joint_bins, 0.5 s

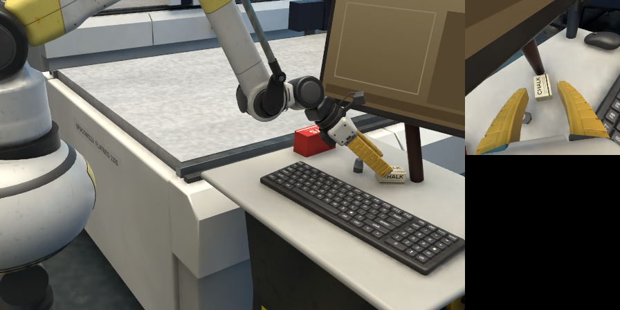R joints 13 66 153 -22 45 30, 779 -244 43, 63 -42 -65, -55 -83 0, 64. Torso joints 237. Camera -118 -939 553, 51 75 -41, 83 -56 1

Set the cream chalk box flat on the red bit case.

131 144 120 131 127 124 146 128
